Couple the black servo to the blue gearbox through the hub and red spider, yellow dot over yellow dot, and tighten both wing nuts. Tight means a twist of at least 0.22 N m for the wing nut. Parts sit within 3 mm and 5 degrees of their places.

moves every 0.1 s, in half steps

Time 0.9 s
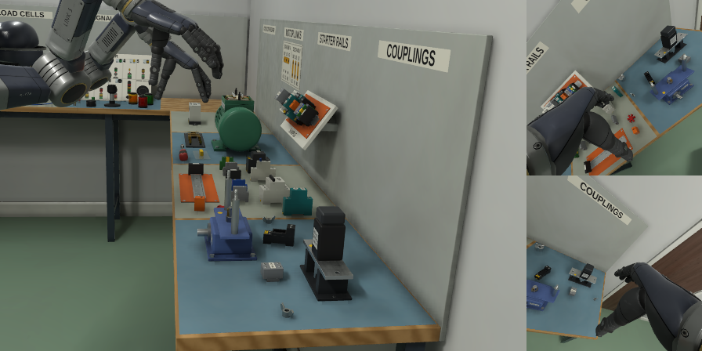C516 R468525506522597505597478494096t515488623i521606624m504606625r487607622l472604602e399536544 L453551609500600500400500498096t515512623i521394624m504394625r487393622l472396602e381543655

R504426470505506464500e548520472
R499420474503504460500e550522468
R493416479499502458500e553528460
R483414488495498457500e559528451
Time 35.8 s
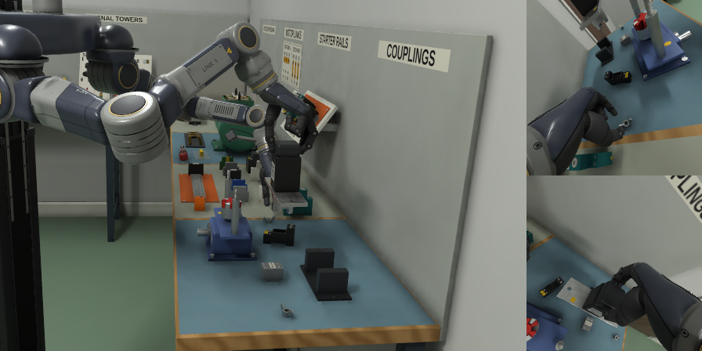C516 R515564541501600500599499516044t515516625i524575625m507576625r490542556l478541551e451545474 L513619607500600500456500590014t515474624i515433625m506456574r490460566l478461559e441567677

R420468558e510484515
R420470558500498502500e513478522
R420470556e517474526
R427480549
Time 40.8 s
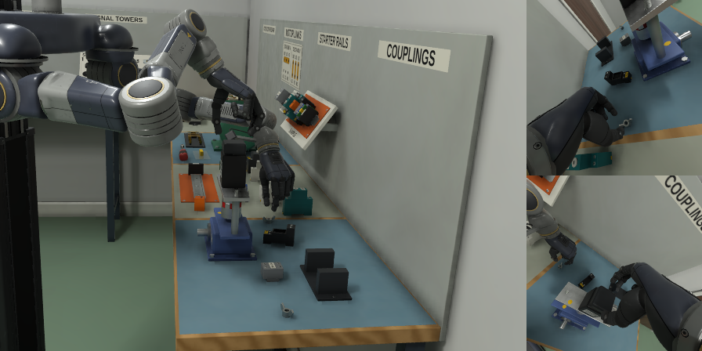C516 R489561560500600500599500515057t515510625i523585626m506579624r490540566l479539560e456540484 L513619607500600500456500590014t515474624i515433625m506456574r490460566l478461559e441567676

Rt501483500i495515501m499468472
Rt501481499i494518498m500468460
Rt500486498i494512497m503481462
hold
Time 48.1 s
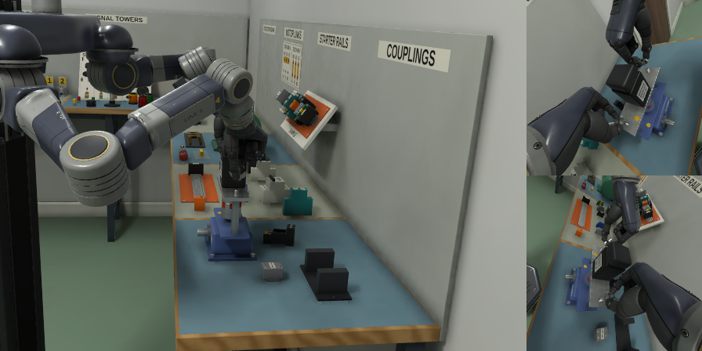C516 R492581541501600501529499596003t515534624i516559625m506545563r490543556l478542551e439560462 L486581579500600500413501549003t515467624i516442625m507455562r490457556l478458551e457536671

hold
R498500498
L498500500
hold
hold
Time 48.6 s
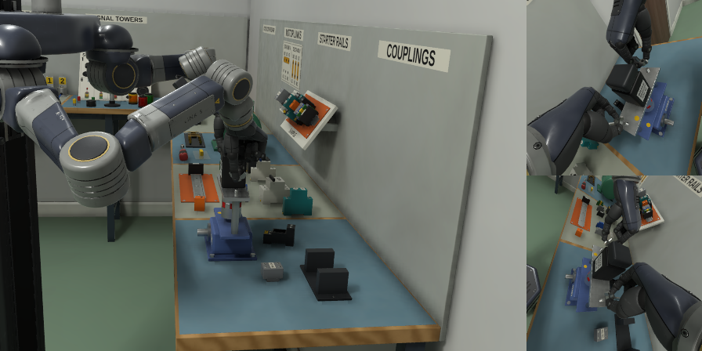C516 R492581541501600501529499596003t515534624i516559625m506545563r490543556l478542551e439560462 L486581579500600500413500549003t515467624i516442625m507455562r490457556l478458551e457536671

hold
R496510499498500500500 L498506500496500498500
R496520499 L496512499495500495500
R496522499 L494514499495500495500
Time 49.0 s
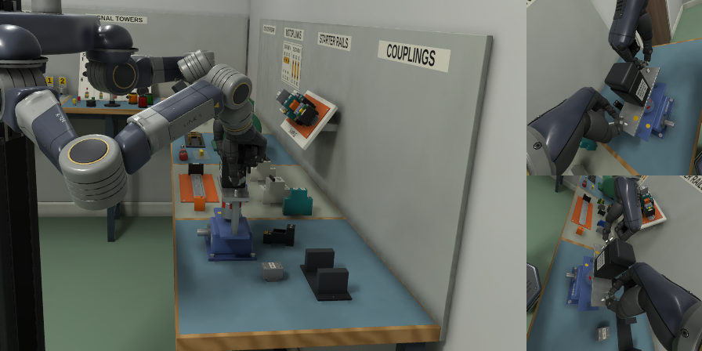C516 R492584541501600500529499596003t515534624i516559625m506545563r490543556l478542551e439561462 L486583579502600497413503549003t515467624i516442625m507455562r490457556l478458551e456538672

R496522498 L496514498495500495500
R496522498
R496518499 L496502499
R498510500 L496506499
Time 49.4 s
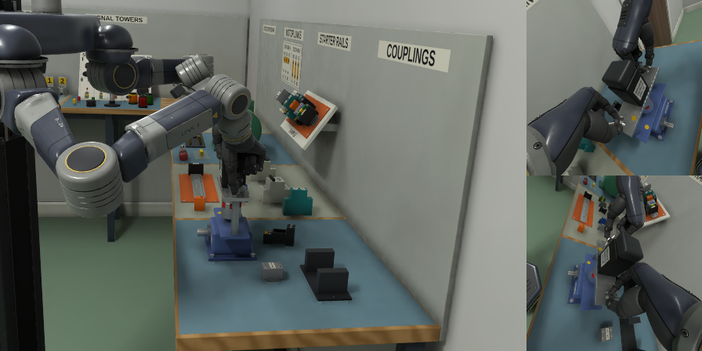C516 R492588540501600500529499596003t515534624i516559625m506545563r490543556l478542551e437564462 L486585579504600495413506549003t515467624i516442625m507455562r490457556l478458551e455540673

L498514500
L498516500
L498514500
L498508500
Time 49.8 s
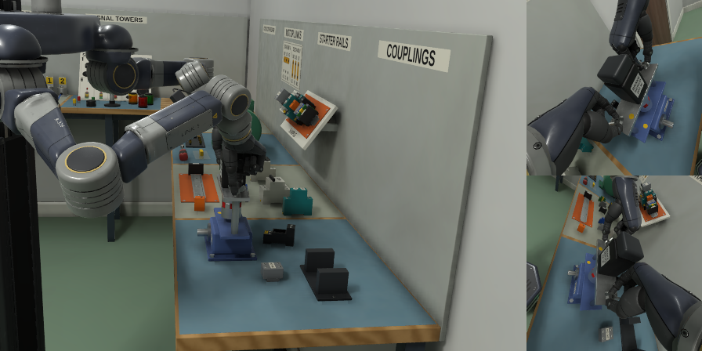C516 R492588540501600500529499596003t515534624i516559625m506545563r490543556l478542551e437565462 L486588579504600495413506549003t514466624i516442625m507455562r490457556l478458551e455543673

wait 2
Rt501507498i501493498 Lt501493498i501507498
Rt500499500i500499500 Lt500501500i500501500
Rt500498500i500501500 Lt500502500i500499500
Rt500497500i500503500 Lt500503500i500498500
Rt500497500i500504500 Lt500504500i499496500
Rt500497500 Lt500504500i499495500m500500502r500501502l500501501
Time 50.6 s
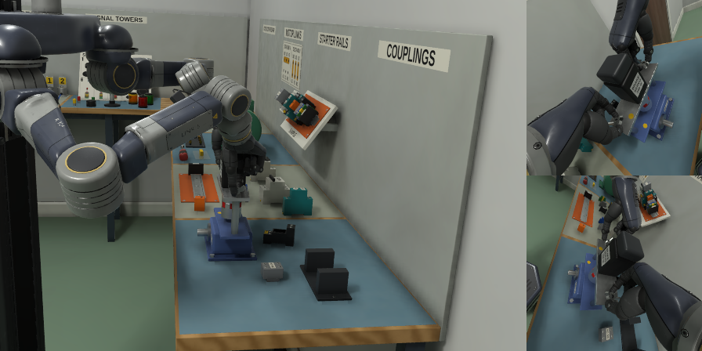C516 R492589540501600500529499596008t515531625i516562625m506545563r490543556l478542551e437565462 L486588579504600495413506549008t514470624i516439626m507455562r490457556l478458551e455543673

Rt500497500m500500502r500499502l500499501 Lt501502500m500503504r500503503l501503503
Ri499501500m500499505r500498506l501498505 Lm500500506r500502506l500502504
Ri499501500r500499504l500499503 Lm500502506r500501504l501502506
Ri499501500m500497505r500497504l501499506 Lm500500507r500500503
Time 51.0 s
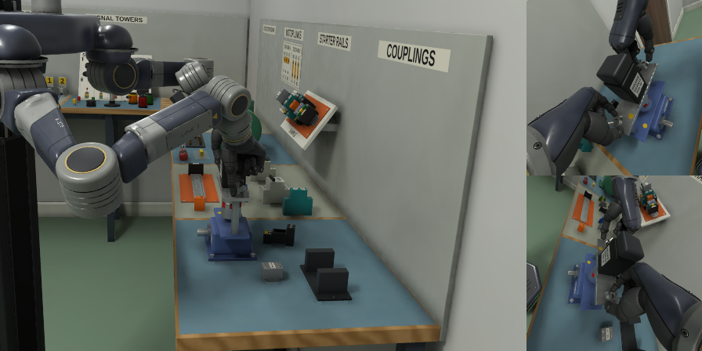C516 R492589540501600500529499596011t515528624i516564625m507544567r490541560l478540554e437565462 L486588579504600495413506549011t515472624i515435626m507456568r490459561l478461555e455543673

R496500498504504499500t500497500i499504500m500498504r500499505l500499504 L498500500500504498500t500503500i500497500r500500502l501500504
R495502495512512498500m500499504e475518487 L496504503501514494500m499499504r500500502l500500502
R493506495519516494500t500494500i500506500 L493506507496522487500t500506500i500494500r500500502l500500502
R489508493523520491500m500500502r500500502l501500501 L491506511488526482500r500500502
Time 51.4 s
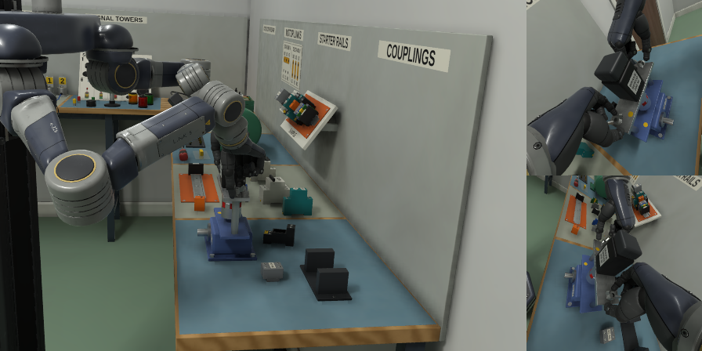C516 R492589540503600506535493594014t515526625i515568625m507542571r490540564l478539558e432569460 L486589579507600495417508554015t515474624i515432626m506457573r490459563l479461559e451545676

R487506490526522489500t500493500i500506500m500501502 L490506513482530480500t500506500i500494500r500500502
R485506490528524487500i500505500 L492508513481532477500t500505500i500495500r500500502e403526546
R487510492526524485500t500494500i500506500 L494508513479532477500t500506500i500494500
R487510494526522485500t500495500i500505500 L496510512476530481500t500506500i500495500
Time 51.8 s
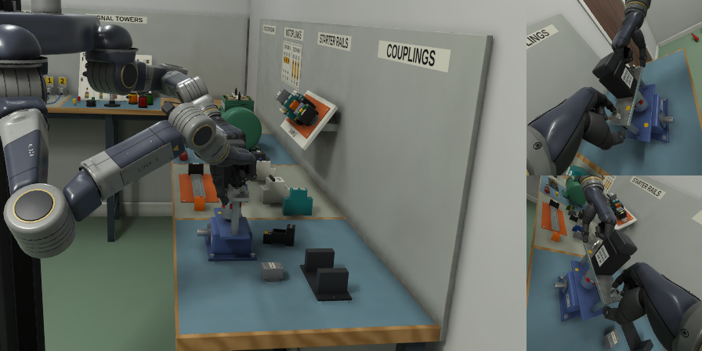C516 R490591539514596524548472583025t515519624i515575626m507543574r490540566l479539559e417583459 L485591582519596479434528569025t515481624i515425626m506456574r490460566l478461560e431550686

R491506495520520488500 L497508508482526486500
R501502492509516493500i500502500 L494502501491520493500
R507502489500512498500e490502499 L491498495498518498500e523412493
R507500489500512500500e497496496 L487500492500516500500e526428489
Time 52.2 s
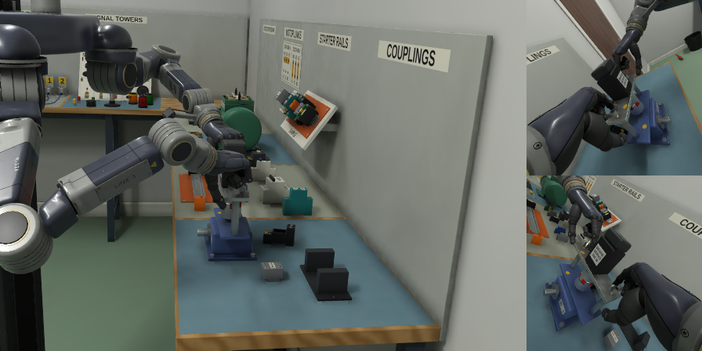C516 R490592538525591532556459572031t515515624i515579625m507543574r490540566l479539559e408590461 L484592582522591466450541576032t515485624i515421626m506456574r490460566l478461560e428535688

R504498488500512500500 L488500496500514500500e506478497
R496500485500514500500 L487498504500518500500e470568514
R490500483500518500500 L482496512500524500500
R490498481498518500500 L478496515498526500500
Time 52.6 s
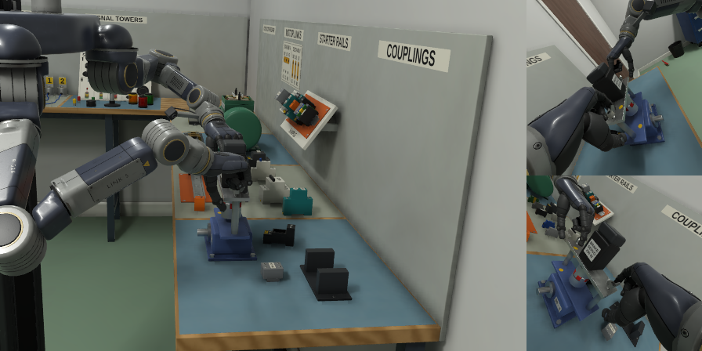C516 R490592534528591529565459565033t515515624i515581626m507543574r490540566l479539559e404592461 L481592583516591463461540583033t515486624i515419626m506456574r490460566l478461560e423544689

R483498478498512500500 L479498520498518498500
R473500476i499497500 L487500527i501503499
R466500486i499496500 L498500530i501504499
R464498501i500494500 L512498530i500505499
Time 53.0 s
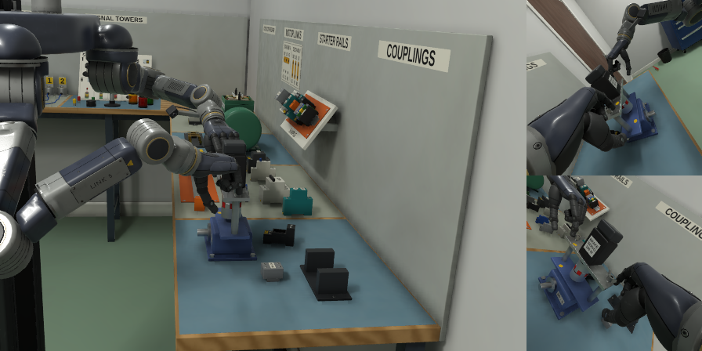C516 R487592531530592527568460561034t515515624i514583626m507543574r490540566l479539559e398594462 L479592587514591461468541585034t515486624i515418625m506456574r490460566l478461560e414554689

R470500516i501494500 L525498521
R478500527 L533500510i499504500
R493500535i501497500 L533500496i499503500e539492495
R507500537 L530500484
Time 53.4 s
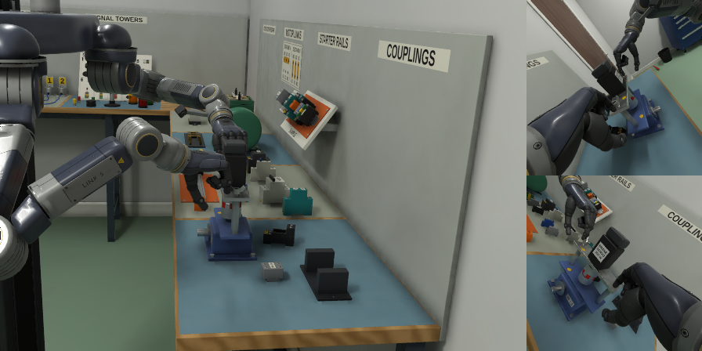C516 R481592534530592527568460561031t515514624i514577625m507543574r490540566l479539559e397596464 L484592591514591461469541586031t515486624i516424625m506456574r490460566l478461560e418555688

R521500529i501501500 L518500472
R528500518i501504500 L506500467i498497501
R532500502i500506500e529486494 L490500466i498495501
R532500488i500508500e519486490 L478500469i498493501
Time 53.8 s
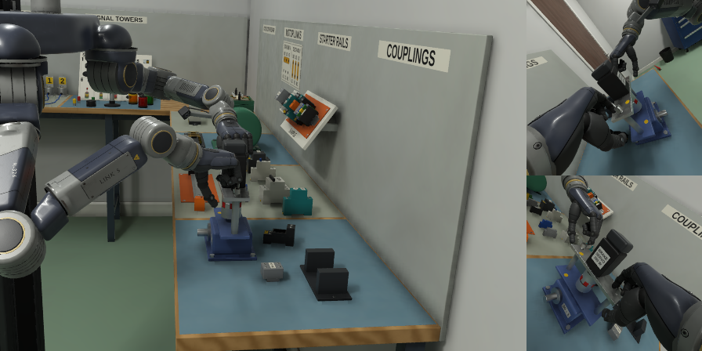C516 R487592540529592527568460562029t515515625i516574625m507543574r490540566l479539559e405594464 L487592585514591461468541585030t515486624i514425625m506456574r490460566l478461560e425553687

R523498475i499507500e505490489 L468500480i499494500
R511498465i499506500e491494489 L461500493i500494500
R497498461e479498491 L463500507i501496500
R482498465e469504494 L467498520i502499500
